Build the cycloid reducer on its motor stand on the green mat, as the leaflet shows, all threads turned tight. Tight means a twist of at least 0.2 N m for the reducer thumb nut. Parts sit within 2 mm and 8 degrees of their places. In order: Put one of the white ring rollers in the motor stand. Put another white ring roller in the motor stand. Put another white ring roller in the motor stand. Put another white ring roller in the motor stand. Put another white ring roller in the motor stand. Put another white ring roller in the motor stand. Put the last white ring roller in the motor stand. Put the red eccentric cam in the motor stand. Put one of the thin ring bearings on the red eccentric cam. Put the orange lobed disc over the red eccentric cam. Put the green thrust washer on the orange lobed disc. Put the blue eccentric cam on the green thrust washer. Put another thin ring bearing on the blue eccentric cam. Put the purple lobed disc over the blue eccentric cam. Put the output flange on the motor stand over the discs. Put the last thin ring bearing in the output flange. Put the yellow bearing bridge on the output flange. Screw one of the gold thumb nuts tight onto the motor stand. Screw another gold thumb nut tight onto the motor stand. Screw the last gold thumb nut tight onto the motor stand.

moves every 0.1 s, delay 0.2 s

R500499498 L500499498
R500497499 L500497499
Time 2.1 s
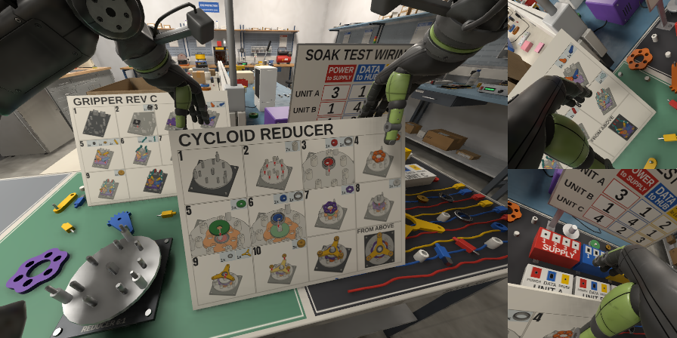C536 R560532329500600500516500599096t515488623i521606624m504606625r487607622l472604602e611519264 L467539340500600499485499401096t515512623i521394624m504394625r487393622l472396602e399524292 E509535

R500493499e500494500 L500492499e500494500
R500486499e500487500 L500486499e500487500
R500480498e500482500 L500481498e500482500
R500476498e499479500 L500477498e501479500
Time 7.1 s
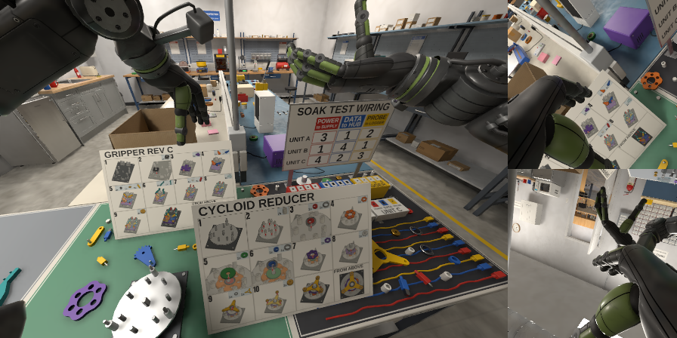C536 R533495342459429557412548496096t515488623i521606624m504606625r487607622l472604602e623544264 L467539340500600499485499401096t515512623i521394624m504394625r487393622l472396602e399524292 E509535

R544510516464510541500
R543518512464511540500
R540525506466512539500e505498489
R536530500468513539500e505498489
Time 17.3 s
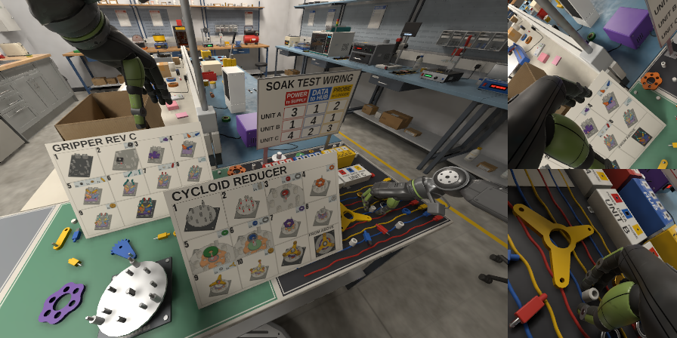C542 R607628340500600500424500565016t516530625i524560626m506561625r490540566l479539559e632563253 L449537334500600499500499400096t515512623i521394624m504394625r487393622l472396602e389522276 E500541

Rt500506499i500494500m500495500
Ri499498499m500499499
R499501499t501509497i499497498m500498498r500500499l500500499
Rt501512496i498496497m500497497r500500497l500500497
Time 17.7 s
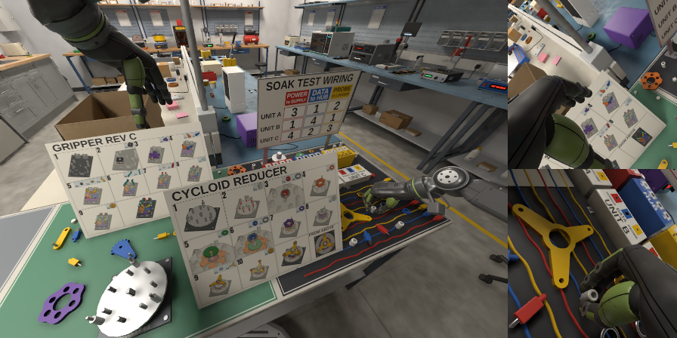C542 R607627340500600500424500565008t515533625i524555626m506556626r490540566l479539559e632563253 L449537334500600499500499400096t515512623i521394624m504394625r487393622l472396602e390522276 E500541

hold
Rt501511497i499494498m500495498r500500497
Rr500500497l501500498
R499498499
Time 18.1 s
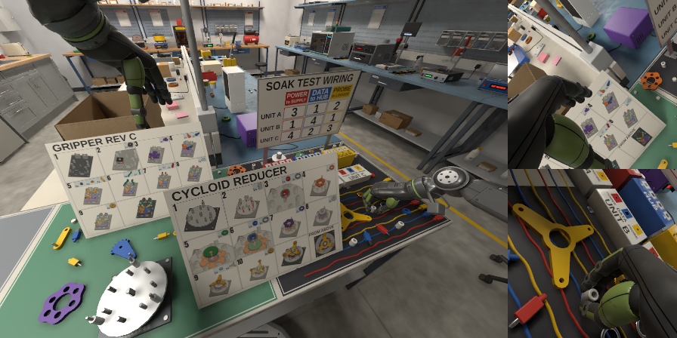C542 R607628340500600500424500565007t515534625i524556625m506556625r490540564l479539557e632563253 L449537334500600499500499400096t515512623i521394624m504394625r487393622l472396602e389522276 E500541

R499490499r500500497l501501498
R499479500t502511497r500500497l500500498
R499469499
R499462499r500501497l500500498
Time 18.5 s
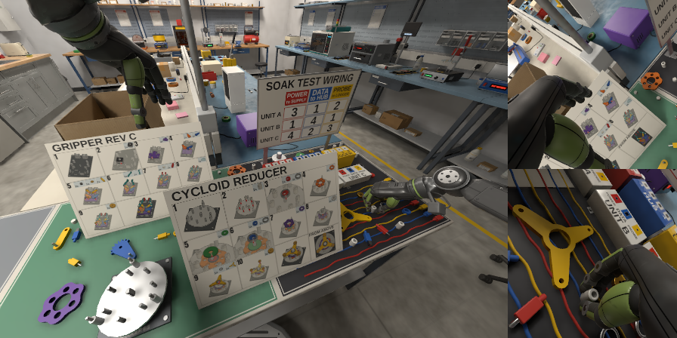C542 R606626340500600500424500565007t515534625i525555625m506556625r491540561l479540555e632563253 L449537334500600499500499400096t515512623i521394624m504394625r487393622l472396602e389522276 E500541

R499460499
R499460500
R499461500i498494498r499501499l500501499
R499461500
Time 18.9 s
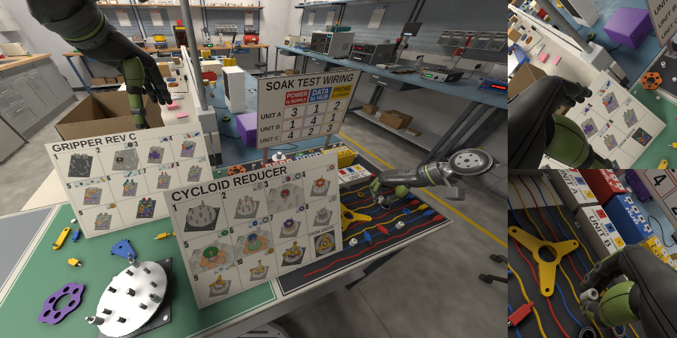C542 R606612340500600500424500565006t515534625i525555626m506556625r491541558l479540553e633560251 L449537334500600499500499400096t515512623i521394624m504394625r487393622l472396602e389522276 E500541

R499460499e500491505
R499460499r500501499l500501499e500491506
R499461499e497493508
R499461499e496492510
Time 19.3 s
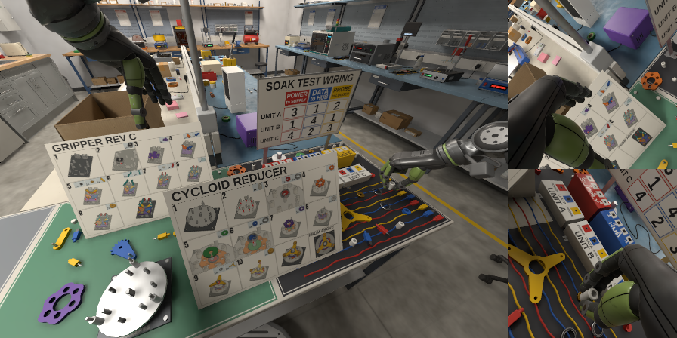C542 R607595340500600500424500565006t515534625i525556626m506556625r490541557l479541552e633557252 L449537334500600499500499400096t515512623i521394624m504394625r487393622l472396602e389522276 E500541

R499461500
R498460499
R498461499
R498461499
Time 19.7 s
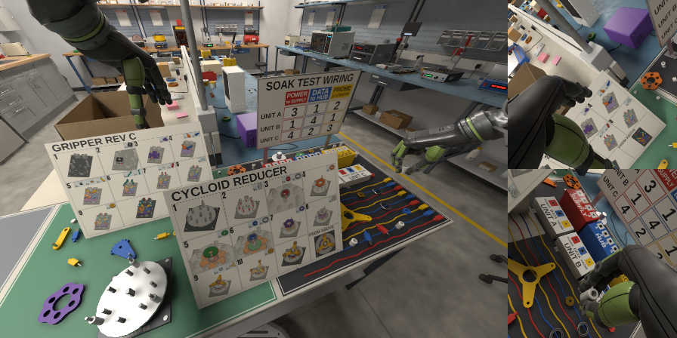C542 R607578340500600500424500565006t515534625i525556626m506556625r490542556l478542551e632553256 L449537334500600499500499400096t515512623i521394624m504394625r487393622l472396602e389522276 E500541

R492461497
R483463494500499500500
R468476488500497500500
R455489483500496499500
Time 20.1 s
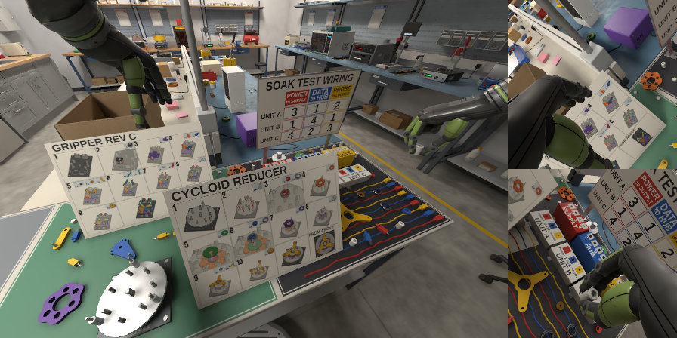C542 R605561339500600500424500565006t515534625i525556626m506556625r490542556l478542551e629549261 L449537334500600499500499400096t515512623i521394624m504394625r487393622l472396602e389522276 E500541

R450496481500495500500e500496499
R448498480500495500500
R449499480500496500500
R449499481500496501500
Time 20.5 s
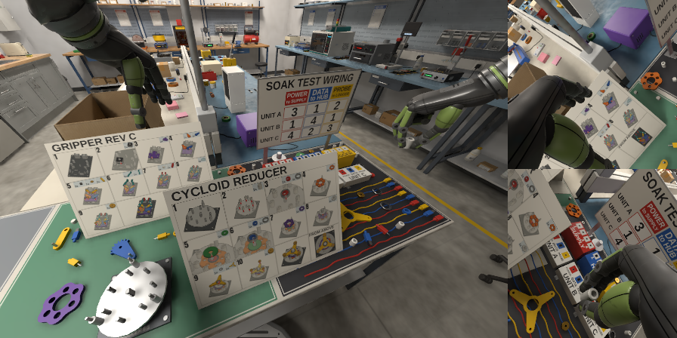C542 R588554333501600500420500560006t515534625i525556626m506556625r490542556l478542551e629547262 L449537334500600499500499400096t515512623i521394624m504394625r487393622l472396602e389522276 E500541

R448499482500495501500
R448499481500495501500
R449499481500495501500
R449499481500495501500e488489519
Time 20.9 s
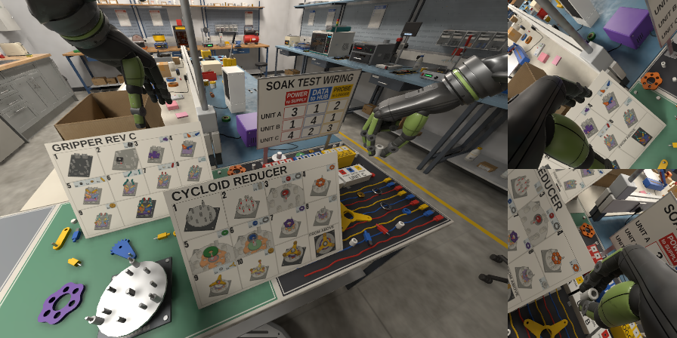C542 R566554325501600500416500555006t515534625i525556626m506556625r490542556l478542551e627546265 L449537334500600499500499400096t515512623i521394624m504394625r487393622l472396602e390522276 E500541

R449499480500495500500e486487521
R449499480500496500500e482487524
R449499481500496501500e479488526
R450499481500495501500e476486526
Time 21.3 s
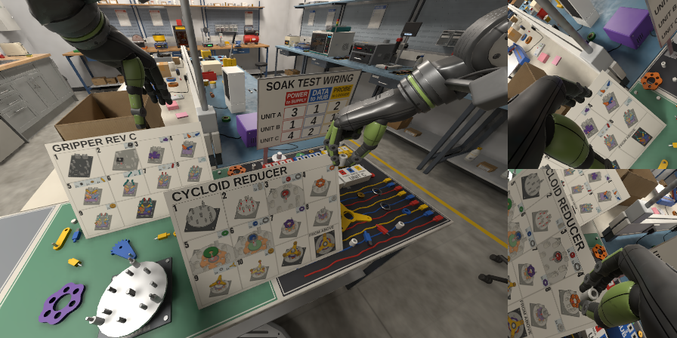C542 R543555317501600500413501549006t515534625i525556626m506556625r490542556l478542551e622542273 L449537334500600499500499400096t515512623i521394624m504394625r487393622l472396602e390522276 E500541

R450498481500495501500e472485527
R450499481500495501500e468485527
R449499480500495501500e464483526
R449499481500496500500e462480523
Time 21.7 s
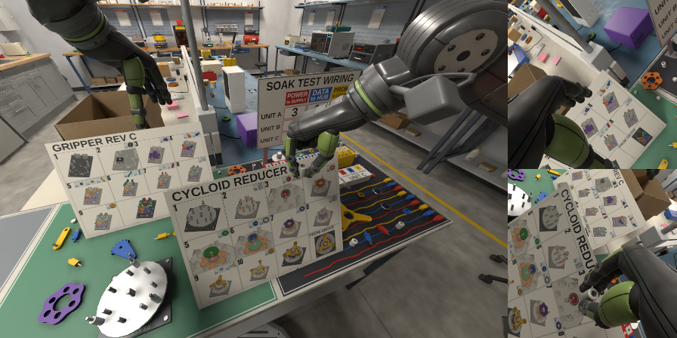C542 R521555309501600500409500542006t515534625i525556626m506556625r490542556l478542551e612535285 L449537334500600499500499400096t515512623i521394624m504394625r487393622l472396602e390522276 E500541

R450499481500496500500
R450499480500495501500
R450499480500495501500
R450499481500495501500
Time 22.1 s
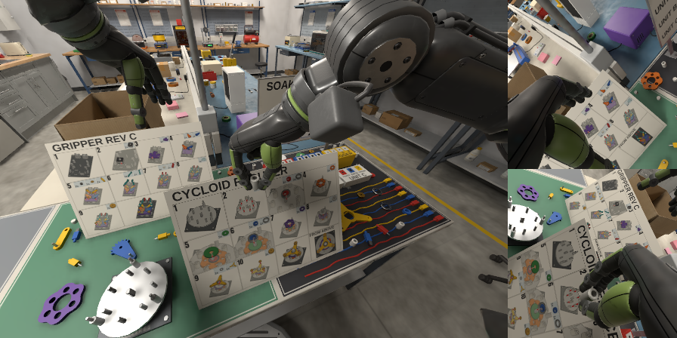C542 R499555300501600500407501536006t515534625i525556626m506556625r490542556l478542551e595527295 L449537334500600499500499400096t515512623i521394624m504394625r487393622l472396602e390522276 E500541

R451499481500496501500
R451499481500496501500e452486504
R451498480501495501500
R452498480501495501500
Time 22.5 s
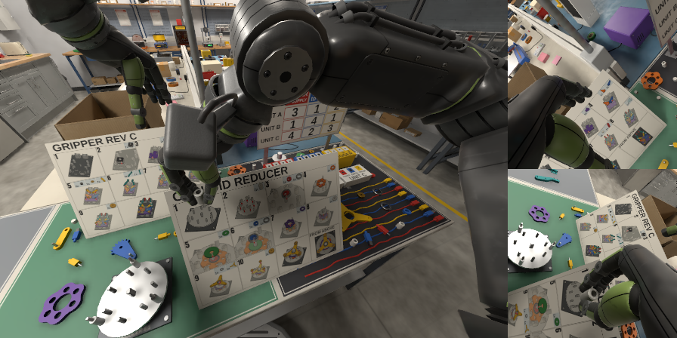C542 R476555292501600499404501529006t515534625i525556626m506556625r490542556l478542551e573521302 L449537334500600499500499400096t515512623i521394624m504394625r487393622l472396602e390522276 E500541

R451499480500495501500e450493496
R453502481500496501500e455485487
R463517485500497501500e467480483
R476534489500498501500e477484485
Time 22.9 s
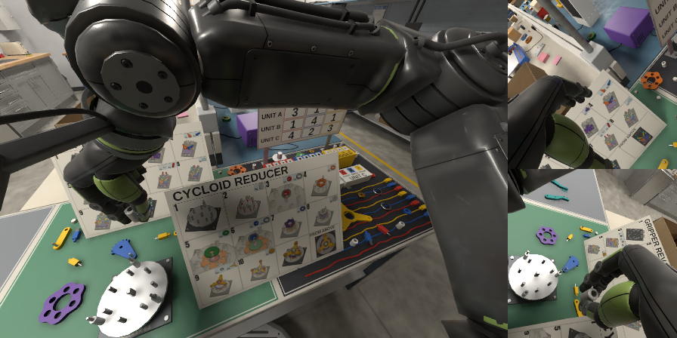C542 R454555284501600500402501522006t515534625i525556626m506556625r490542556l478542551e551516301 L450537334500600499500499400096t515512623i521394624m504394625r487393622l472396602e390521276 E500541

R490545495500499501500e486498495
R499551499e490513506
R503553500e491526514
R502552499e491538520
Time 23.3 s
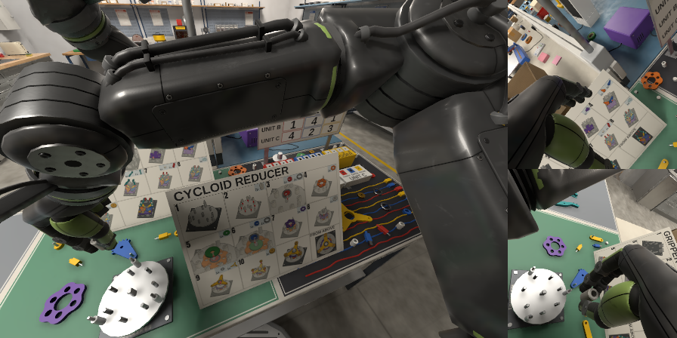C542 R442568280501600500402501519006t515534625i525556626m506556625r490542556l478542551e540511296 L450537334500600499500499400096t515512623i521394624m504394625r487393622l472396602e391521277 E500541

R501549498e491549522
R501545498e494555521
R501534499e495547514
R502524498e498536509
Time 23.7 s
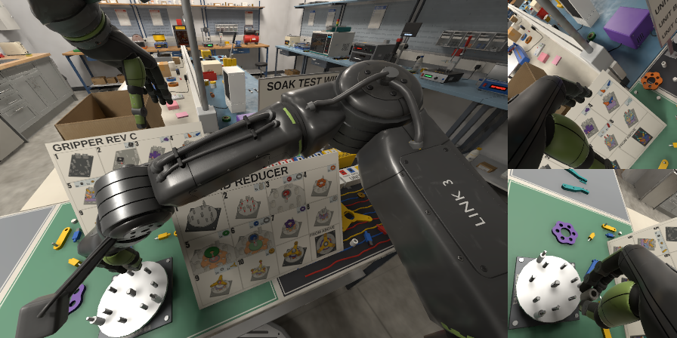C542 R442591280501600499402501519006t515534625i525556626m506556625r490542556l478542551e536526303 L450537334500600499500499400096t515512623i521394624m504394625r487393622l472396602e391521276 E500541

R502511498
R501502499
hold
R501499499
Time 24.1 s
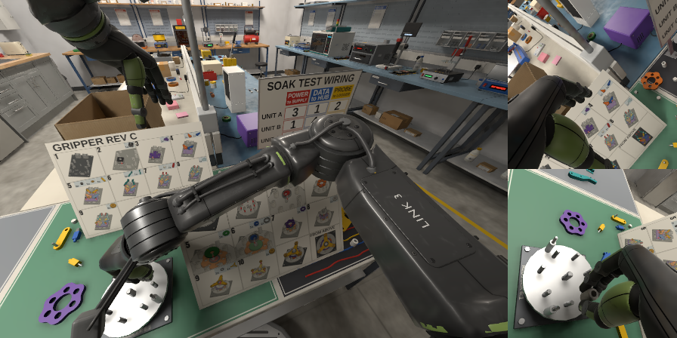C542 R442603279500600500402501519006t515534625i525556626m506556625r490542556l478542551e535542307 L450537334500600499500499400096t515512623i521394624m504394625r487393622l472396602e391521276 E500541

hold
hold
R502499500
R503499500
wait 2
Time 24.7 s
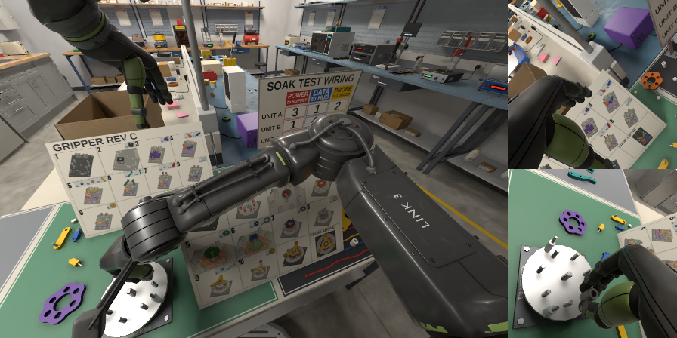C542 R442603280500600500402500519006t515534625i525556626m506556625r490542556l478542551e535542308 L450537334500600499500499400096t515512623i521394624m504394625r487393622l472396602e391521276 E500541

hold
R501508497e499513502
R501516495e497526503
R501518495t502510497i498493497r500501500e498531503
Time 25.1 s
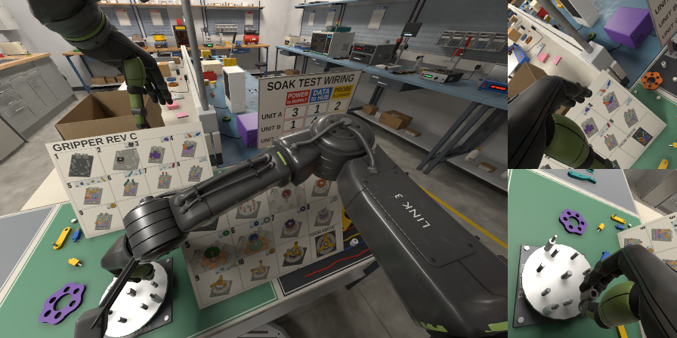C542 R443603280500600500402500519006t515534625i525556626m506556625r490542556l478542551e535542308 L450537334500600499500499400096t515512623i521394624m504394625r487393622l472396602e391521276 E500541

R501514498e499530502
R501508499
hold
hold
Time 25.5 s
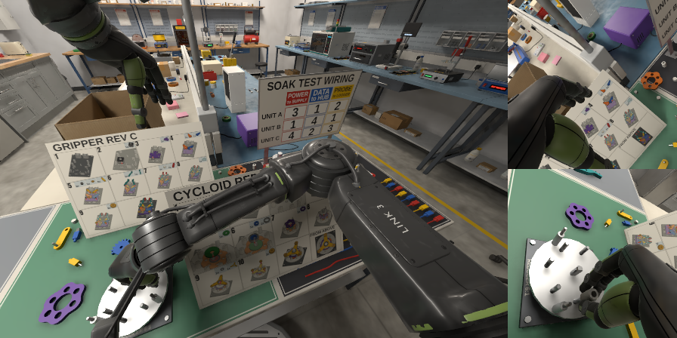C542 R443611279501600500402501519006t516534625i524555625m506555625r490543556l478542551e535554309 L450537334500600499500499400096t515512623i521394624m504394625r487393622l472396602e391522276 E500541

hold
R501500499e500506500
R501502499e500510500
R500503500e500512500
R500502501e501513500
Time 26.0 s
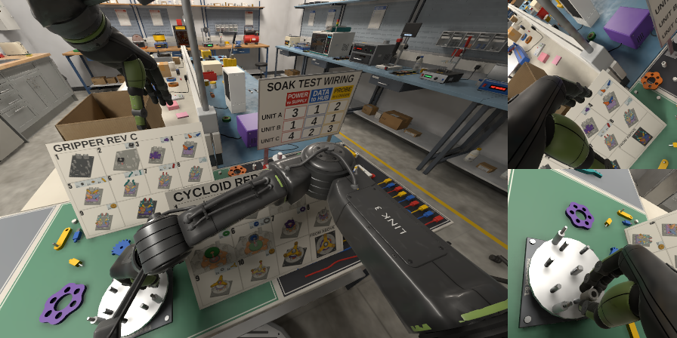C542 R443611279500600500402500519006t516534625i524555625m506555625r490543556l478542551e535556309 L450537334500600499500499400096t515512623i521394624m504394625r487393622l472396602e391522276 E500541

R500501500e499512499
R500501500e499511499
R501502500e500512499
R501501499e500511499
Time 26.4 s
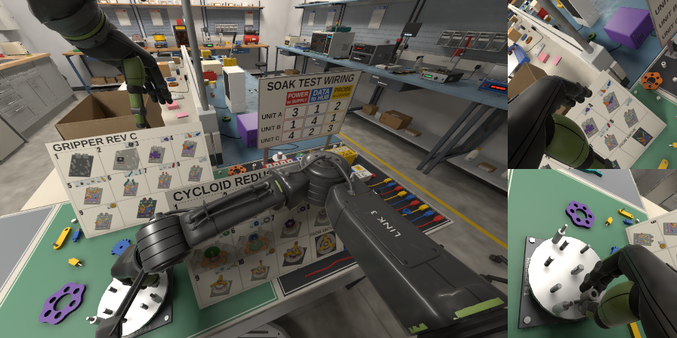C542 R442612279500600500402500519006t516534625i524555625m506555625r490543556l478542551e535561309 L450537334500600499500499400096t515512623i521394624m504394625r487393622l472396602e391521276 E500541

R501502499e500508499
R502504498
R502504498e500508499
R501504498e501511499
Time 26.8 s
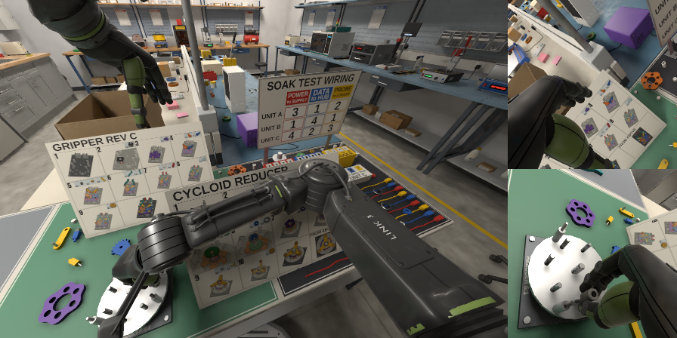C542 R442614279500600500402501519006t516534625i524555625m506555625r490543556l478542551e535566309 L450537334500600499500499400096t515512623i521394624m504394625r487393622l472396602e391521276 E500541

R501502499
hold
R501500498
hold
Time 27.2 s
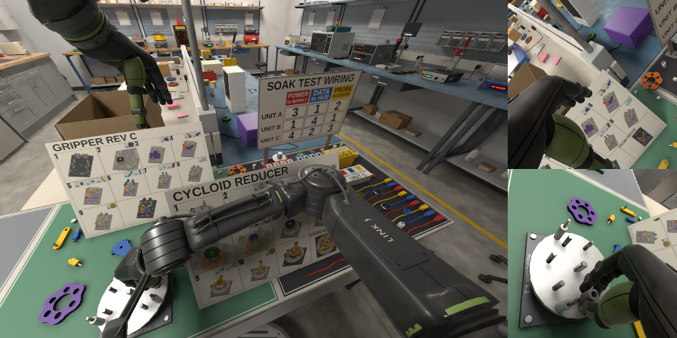C542 R442615279500600500402500518006t516534625i524555625m506555625r490543556l478542551e536569308 L450537334500600499500499400096t515512623i521394624m504394625r487393622l472396602e391521276 E500541

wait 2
R501503499e501508499
R501508498e499514497
R501509498e500515497
R501507499t500511497i498494498m500497499e501514497
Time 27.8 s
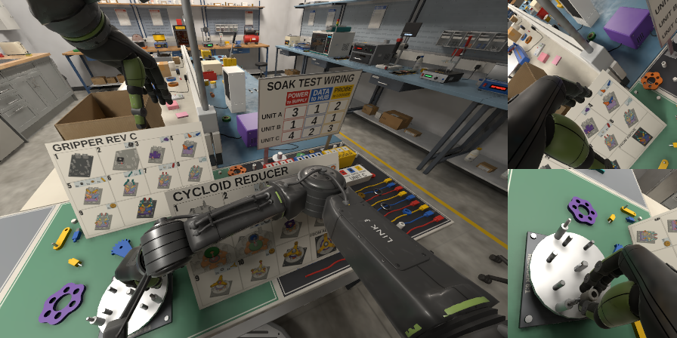C542 R442616279500600500402500518006t516534625i524555625m506555625r490543556l478542551e536570308 L450537334500600499500499400096t515512623i521394624m504394625r487393622l472396602e391521276 E500541

hold
R501500498
hold
hold
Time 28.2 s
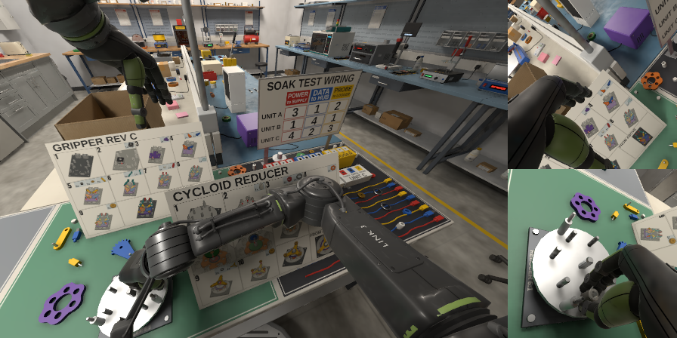C542 R442619279500600500402500518006t515534625i524556625m506556625r490543556l478542551e536575307 L450537334500600499500499400096t515512623i521394624m504394625r487393622l472396602e391521276 E500541

R501500499
Li499500500m500507500r500502500
Li497500500m500533494r500520501l501508504
Li495500500m501556473r501552487l503537506
